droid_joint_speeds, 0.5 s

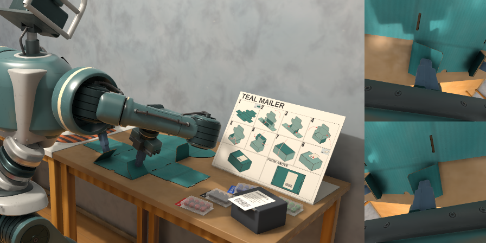R joints 70 46 -89 119 -103 66 -107, 366 -86 45, 0 33 -94, -1 -94 -33, 0. L joints 92 43 -115 120 84 -49 76, 364 88 46, 1 -34 -94, 0 -94 34, 0. Torso joints 317. Base. Camera -687 -1159 684, 73 61 -31, 65 -76 4

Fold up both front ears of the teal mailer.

[-0.07, -0.11, -0.06, -0.09, -0.12, -0.06, 0.05, 1.00, -0.11, -0.12, -0.01, -0.09, -0.12, 0.06, 0.09, 1.00, 0.000, 0.000, 0.000, 0.000]
